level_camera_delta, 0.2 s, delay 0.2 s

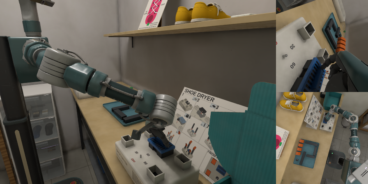R 84 369 566, 39 89 22, -48 -1 88, 40, tips 15 9 125, 16 84 126, 7 44 68, -10 41 61, -22 40 54. Base. Camera 497, 0 30 96, 100 1 0

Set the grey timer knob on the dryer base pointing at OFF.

R498488498500500500497t500502500i499498500m500500505r500500503l500499505 B500500500
